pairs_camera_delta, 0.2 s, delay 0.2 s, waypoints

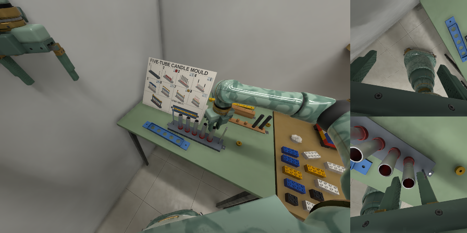R 186 54 560, 2 68 73, 95 -24 19, 30. L -362 -114 342, -1 67 74, 98 -15 14, 110. Base. Camera 1378, 0 -67 -74

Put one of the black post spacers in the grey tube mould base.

R: position x=+17 y=-21 z=-15 rotation rx=-0.2 ry=-0.6 rz=+0.3 | L: position x=+0 y=+0 z=+0 rotation rx=+0.1 ry=+0.3 rz=-0.2 | base forward=+0 left=+0 turn_left=+0.0
